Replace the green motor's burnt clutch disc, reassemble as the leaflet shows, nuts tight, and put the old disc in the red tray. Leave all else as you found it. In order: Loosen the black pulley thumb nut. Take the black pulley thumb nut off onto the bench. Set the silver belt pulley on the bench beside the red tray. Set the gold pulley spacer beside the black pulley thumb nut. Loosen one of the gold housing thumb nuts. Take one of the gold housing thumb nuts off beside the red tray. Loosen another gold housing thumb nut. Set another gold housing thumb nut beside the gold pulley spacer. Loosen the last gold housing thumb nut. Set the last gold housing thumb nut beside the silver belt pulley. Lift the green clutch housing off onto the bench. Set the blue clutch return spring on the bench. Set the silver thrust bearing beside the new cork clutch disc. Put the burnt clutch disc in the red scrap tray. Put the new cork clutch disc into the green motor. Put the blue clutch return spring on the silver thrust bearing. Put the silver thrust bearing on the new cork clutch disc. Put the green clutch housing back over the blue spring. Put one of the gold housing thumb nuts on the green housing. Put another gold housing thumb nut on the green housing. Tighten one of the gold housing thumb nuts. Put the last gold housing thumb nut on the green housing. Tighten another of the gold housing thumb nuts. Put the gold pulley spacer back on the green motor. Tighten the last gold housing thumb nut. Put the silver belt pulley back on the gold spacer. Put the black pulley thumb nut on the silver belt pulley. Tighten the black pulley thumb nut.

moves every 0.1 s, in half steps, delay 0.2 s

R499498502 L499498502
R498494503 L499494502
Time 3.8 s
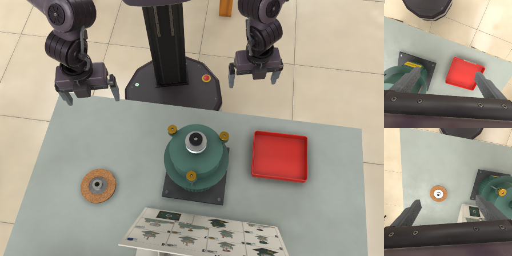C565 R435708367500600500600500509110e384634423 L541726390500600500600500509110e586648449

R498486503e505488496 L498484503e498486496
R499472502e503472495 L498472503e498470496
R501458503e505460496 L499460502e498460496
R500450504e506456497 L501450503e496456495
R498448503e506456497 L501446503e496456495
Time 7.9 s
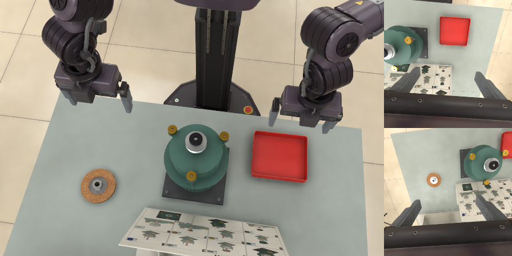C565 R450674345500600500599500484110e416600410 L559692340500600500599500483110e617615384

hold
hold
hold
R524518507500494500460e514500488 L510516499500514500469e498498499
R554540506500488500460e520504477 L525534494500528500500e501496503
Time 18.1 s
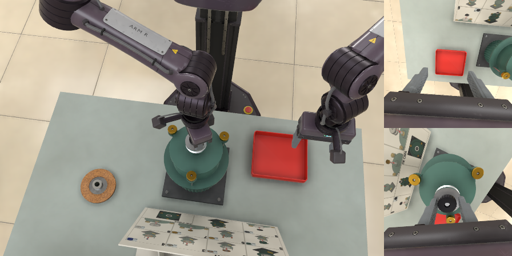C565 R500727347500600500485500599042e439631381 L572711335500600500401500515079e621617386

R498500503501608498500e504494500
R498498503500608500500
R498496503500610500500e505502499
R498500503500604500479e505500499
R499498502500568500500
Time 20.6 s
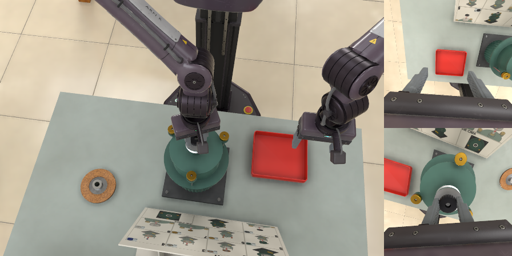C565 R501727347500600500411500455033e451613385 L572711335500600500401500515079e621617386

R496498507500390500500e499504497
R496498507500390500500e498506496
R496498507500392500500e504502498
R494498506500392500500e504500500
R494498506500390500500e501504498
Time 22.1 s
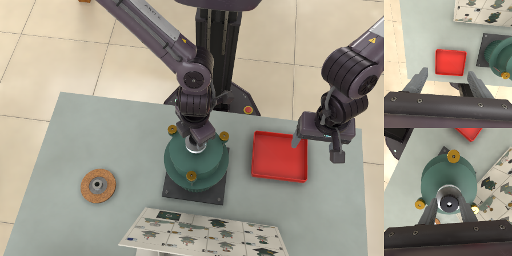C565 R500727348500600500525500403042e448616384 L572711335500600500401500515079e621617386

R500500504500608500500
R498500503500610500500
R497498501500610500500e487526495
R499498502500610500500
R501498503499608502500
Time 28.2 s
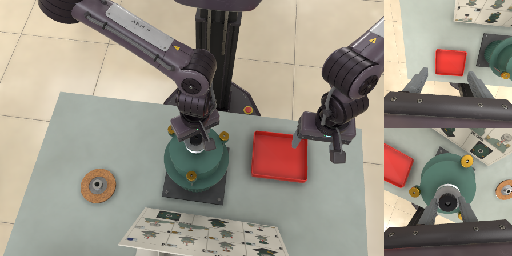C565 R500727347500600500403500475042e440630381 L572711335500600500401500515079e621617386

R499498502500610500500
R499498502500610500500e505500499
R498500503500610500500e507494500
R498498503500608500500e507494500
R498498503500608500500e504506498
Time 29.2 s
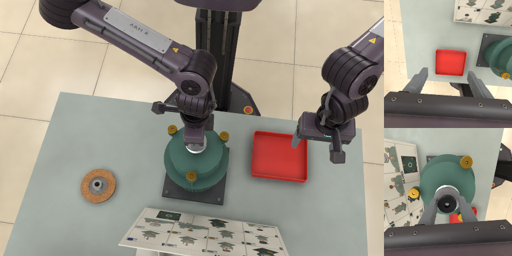C565 R501727347500600500537500593042e439631381 L572711335500600500401500515079e621617386

R498500503500610500500e503502499
R498498503500602500479e503498499
R498498503501568498500
R498498503500524500500
R498500503500464500500e509488501
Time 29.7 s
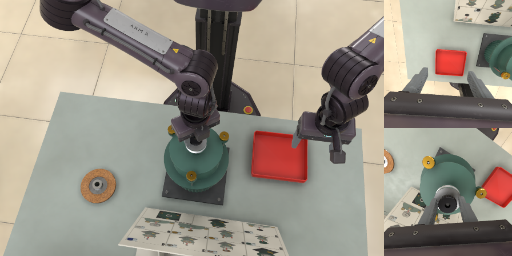C565 R501727348500600500595500531041e439631381 L572710335500600500401500515079e621617386

R498500503500414500500
R498500503500394500500
R498500503500390500500e517472503
R500500504500390500500
R500500504500390500500
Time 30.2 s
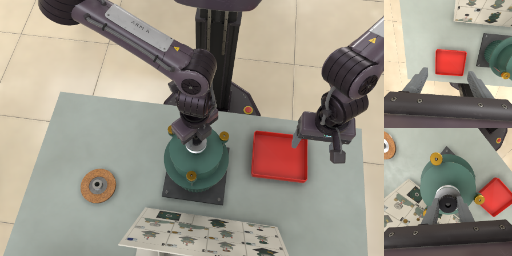C565 R500727347500600500563500578034e442625382 L572711335500600500401500515079e621617386

R500500504500390500500e522470506
R501500505500390500500
R500500507500390500500
R500500507500390500500e525472508
R499500506500390500500
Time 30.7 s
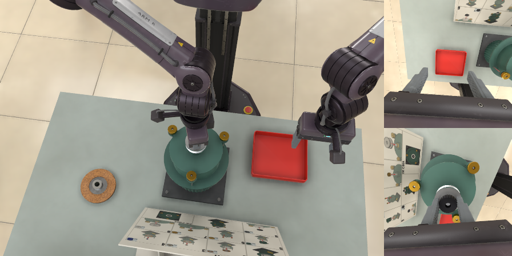C565 R500727347500600500464500593034e447617384 L572711335500600500401500515079e621617386

R499500506500390500500
R499500506500390500500e511492502
R499500506500390500500e501502498
R498500508500390500500e498508496
R498500508500390500500e498508496
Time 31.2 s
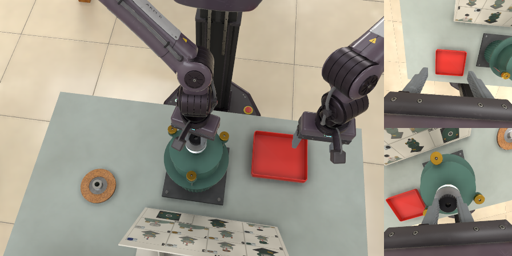C565 R501727347500600500400500505033e451612385 L572711335500600500401500515079e621617386

R498500508500392500500e504502498
R496500507500392500500e505502499
R496500507500390500500e501506498
R496500507500390500500e502506497
R496500507500390500500e504504498
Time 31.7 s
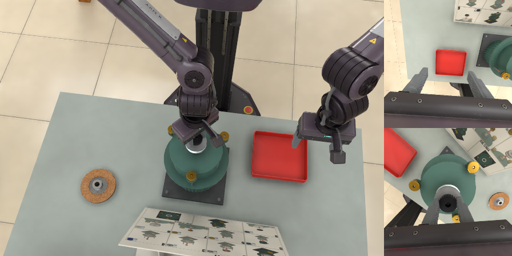C565 R501726347500600500446500416033e450612385 L572711335500600500401500515079e621617386

R496500507500390500500e504504498
R496500507500392500500e505502499
R497500505500392500500e505502499
R497500505500390500500
R497500505500396500515
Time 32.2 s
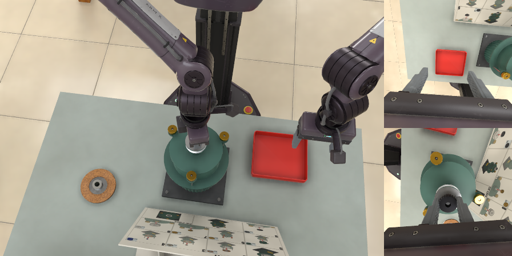C565 R501726347500600500536500407033e451612386 L572711335500600500401500515079e621617386

R497500505500430500509
R497500505500468500500
hold
hold
hold
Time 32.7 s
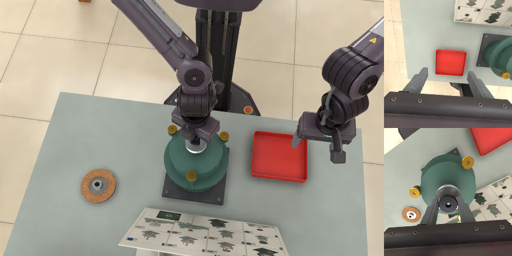C565 R501727348500600500585500448048e455608387 L572711335500600500401500515079e621617386

hold
hold
hold
R498498503
hold
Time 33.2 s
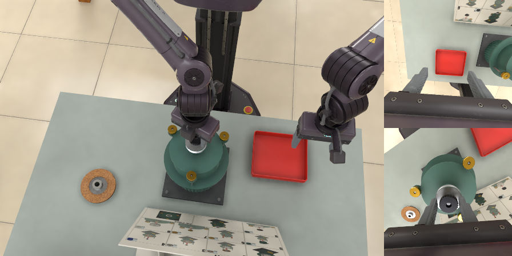C565 R500726348500600500585500447042e455608387 L572711335500600500401500515079e621617386

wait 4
R499498502
hold
hold
R498498503500546500500
R498498503500592500500
R498500503500608500500
R499500502500610500500
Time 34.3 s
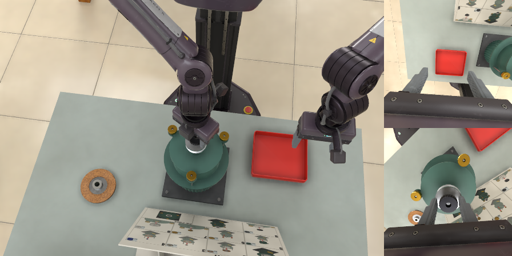C565 R501726347500600500554500416042e452611386 L572711335500600500401500515079e621617386

R499498502500610500500
R499498502500608500500
R498498503500608500500
R498500503500610500500
R498500503499610502500
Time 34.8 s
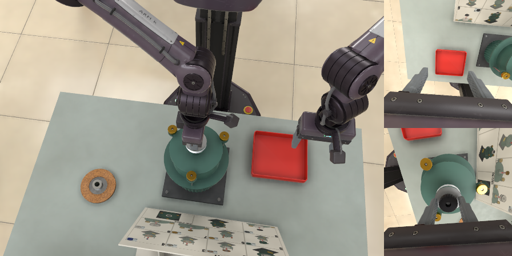C565 R501726347500600501463501407042e445620383 L572711335500600500401500515079e621617386

R496498502499608502500e491528492
R498498503500608500500
R500500504500610500500
R498500503500610500500
R499498502500608500500e495520497
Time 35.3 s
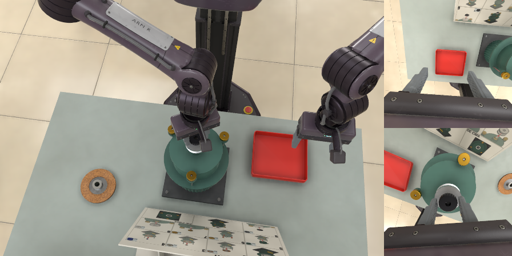C565 R501726347500600500401500486042e440628381 L572711335500600500401500515079e621617386

R499498502500608500500e505502499
R498500503500610500500e505502499
R498500503500610500500e503502499
R498498503500610500500e504506498
R498498503500608500500e505500499
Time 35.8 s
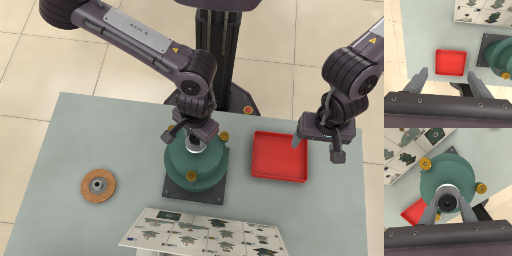C565 R501726347500600500438500579042e439631381 L572711335500600500401500515079e621617386

R496500502500608500500e507494500
R499498502500610500500e505500499
R501498503500604500479e504506498
R498498503500574500500
R498498503500534500500
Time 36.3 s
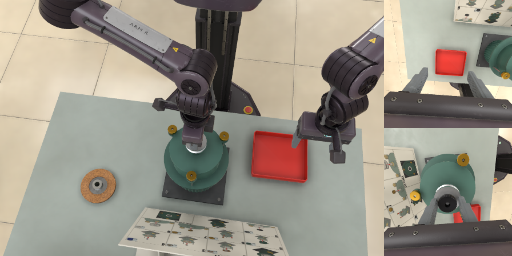C565 R501726347500600500535500594042e440631381 L572711335500600500401500515079e621617386

R496500502500472500500
R498500503500418500500e513478501
R500500504500394500500
R500498504500390500500
R500498504500388500500e519470504
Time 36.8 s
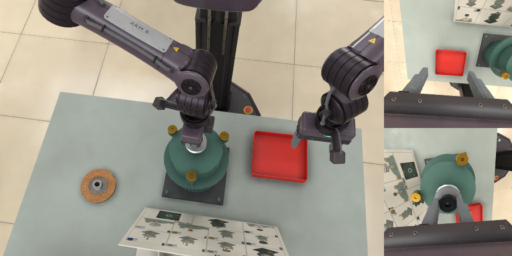C565 R500726347500600500501500600033e441627381 L572711335500600500401500515079e621617386

R499498506500388500500
R499498506500390500500
R499498506500390500500e524470507
R499498506500390500500
R499498506500390500500
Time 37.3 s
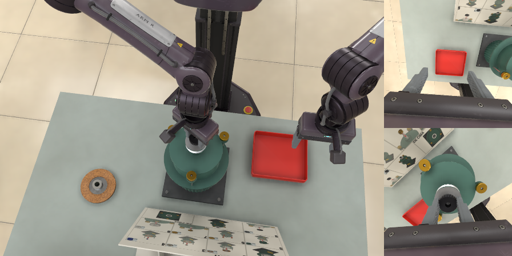C565 R501726347500600500413500550033e445619383 L572711335500600500401500515079e621617386

R499498506500392500500e527470509
R499498506500392500500
R499498506500390500500e514488504
R499498506500390500500e501504498
R497498505500390500500e503502499
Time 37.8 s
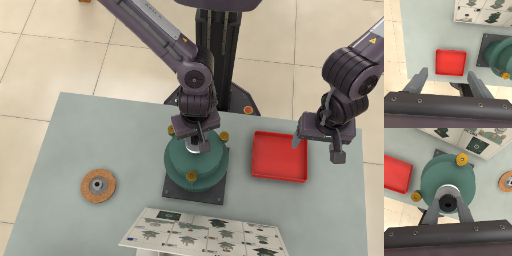C565 R501726347500600500419500441033e451612385 L572711335500600500401500515079e621617386

R497498505500390500500e507498500
R497498505500390500500e501502498
R497496505500390500500e497504498
R497494505500390500500e504498500
R497494505500392500500e504498500
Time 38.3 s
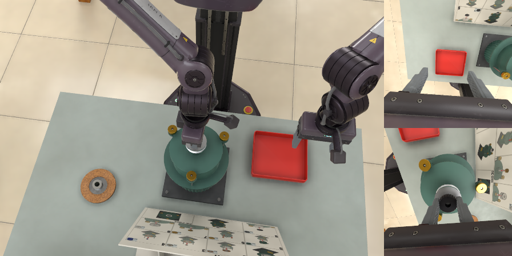C565 R501726347500600500501500400033e451612385 L572711335500600500401500515079e621617386

R497492505500392500500
R498494503500398500500
R498496503500436500500
hold
hold
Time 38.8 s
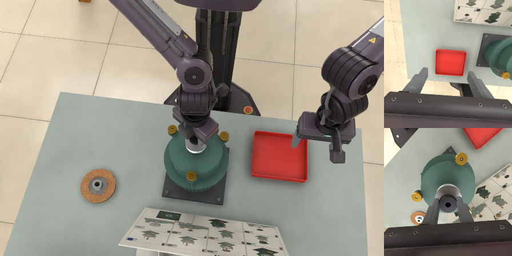C565 R501725347500600500578500438033e454608387 L572711335500600500401500515079e621617386

hold
R485472510500504500500 L464498509
R468450516500510500500 L433498516502502501500
R433464530500520500500 L409496521
R407494540501530498500e412502520 L399496522
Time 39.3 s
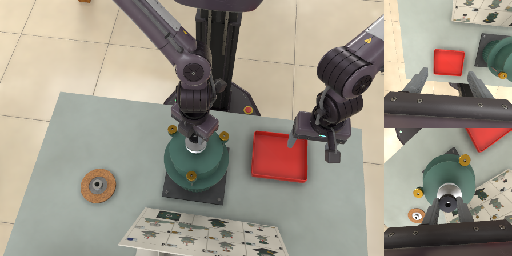C565 R498720349500600500577500436033e450604390 L566711336500600500401500516079e617616383

R403522543501534498500e394536510 L396498520
R408544541500534500500e393564504 L398500519
R418558537499532502500e402580505 L401500518
R423566536500532500500e410592512 L403500519
R425570537502532501500e418586521 L402500521
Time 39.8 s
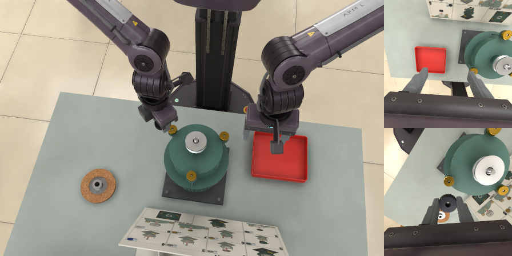C565 R471729360501600500552500414033e422615395 L535711341500600500401500516079e600614372

R422570538500532500500e425586533 L402498521
R423568536499532502500e429588542 L402498521
R423570536499534502500e435586552 L402498521
R423570536500534500500e446572556 L414500519
R426570535500532500500e454560559 L434498514
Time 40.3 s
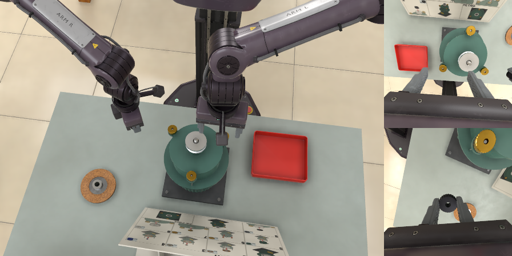C565 R450749370500600500522500402033e401639406 L507711347500600501401500516079e577614366

R427568534499532502500 L465498508
R427568534499532502500
R430568533500532500500e479538548
R429568535500532500500e480538551
R423568536498532499500
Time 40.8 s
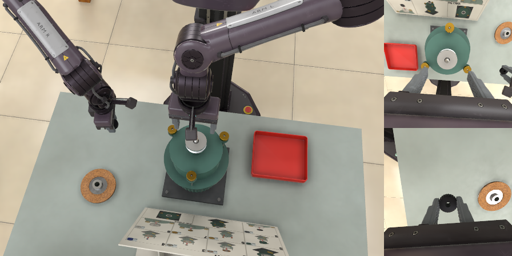C565 R431767378500600501494501400033e391651421 L501711348500600500401500516079e569614365

R427568534497532501500
R443566527499526502500 L501498503
R461560519500518500500
R482534510
R498508503
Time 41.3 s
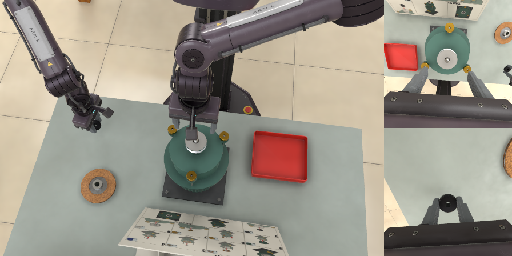C565 R413787386500600500469500405033e389659428 L500711348500600500401500516079e569614365

hold
hold
hold
hold
R504498500 L504500500
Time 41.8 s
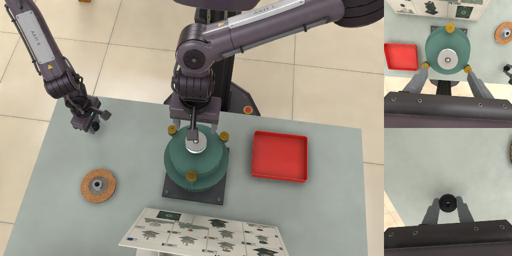C565 R412788386501600500468500405033e390660428 L500711348500600500401500516079e569614365

R507498500 L506500501
hold
hold
L503498502
hold
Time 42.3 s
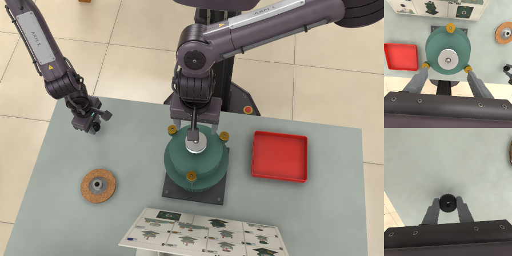C565 R413788386501600500468500405033e390660428 L501711348500600500401500516079e569614365

R502502501 L502510501
R502514501 L502536501
R502524501 L503560499498498499500
R501524503499502502500 L503572499
R502518501499502502516 L502572501500500500500
R501510503 L502564501
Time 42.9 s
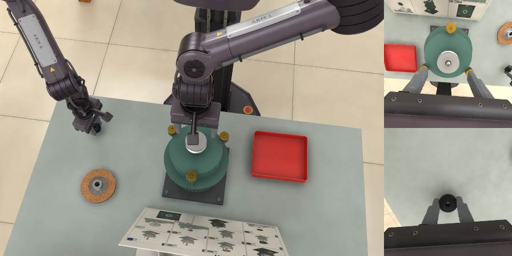C565 R413793386500600500468500405033e391662425 L501723347501600500401501515079e567621363

R502502501 L503548502499500502466
L503524502
L502506501500500500500
hold
R501498503
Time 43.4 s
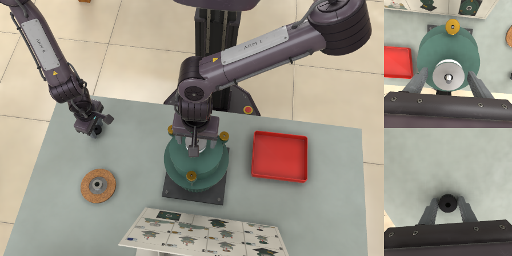C565 R413794386500600500467500405049e392663425 L501733347500600500401500515079e565627361

hold
hold
hold
hold
R504462500 L502466504
R510426499500504500497 L505436503
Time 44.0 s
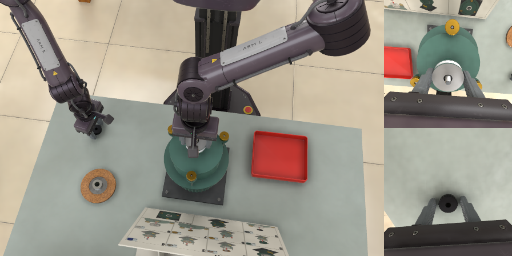C565 R413794386500600500467500405049e392663425 L501733347500600500401500515057e565627361

R532414489500514500500 L521428500500504500500e522454513
R559418479500526500500 L541438497500510500500
R576422470502534501500 L572464489500516500500
R579428468502536501500e513484459 L598494483500522500500
R580430466500536500500 L603518482500526500500
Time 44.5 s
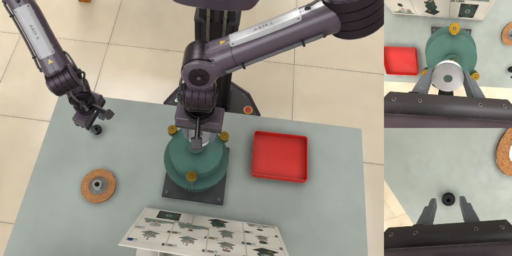C565 R424773382500600499451500413046e389656427 L509718346500600500403500522057e575617364

R579430468500536500500 L599534486500526500500
R578430469501538498500 L590548488500526500500
R577430468501538498500 L585556490500526500500e559544502
R577432468502538501500 L582562490500524500500e563562502
R579430468502536501500 L583564489500524500500e560562508
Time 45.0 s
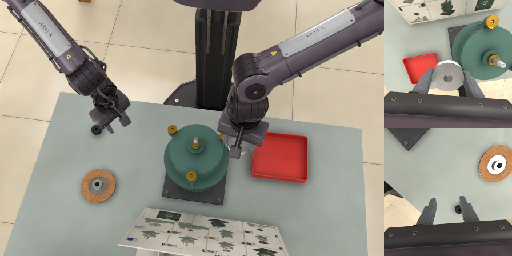C565 R443756373500600499426500432046e394652415 L533727341500600500410500544057e595622366

R581430469500536500500e546470437 L586564488498524499500e553556513
R580430470500538500500e555446435 L586562488498524499500e553556517
R577430471500538500500e565432434 L583560489500524500500e546558520
R577432468500538500500e571424442 L581562489500526500500e546560525
R579438468500538500500e579426449 L581562489500526500500e540556523
